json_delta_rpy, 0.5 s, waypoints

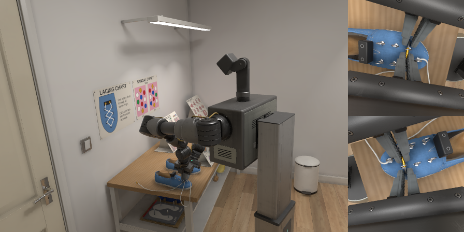R 467 -23 55, 5 57 -82, 96 18 19, 8. L 458 16 63, 23 -19 -95, -96 -20 -19, 5. Base. Camera -528 1070 852, 68 -69 -25, -73 -68 -7

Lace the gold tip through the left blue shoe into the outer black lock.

{"right": {"position": {"x": 0.1, "y": 0.4, "z": -2.4}, "rotation": {"roll": 0.1, "pitch": 0.0, "yaw": 0.1}, "grip": 0.00}, "left": {"position": {"x": 0.2, "y": -1.1, "z": -0.3}, "rotation": {"roll": 0.1, "pitch": 0.0, "yaw": 0.0}, "grip": 0.00}}
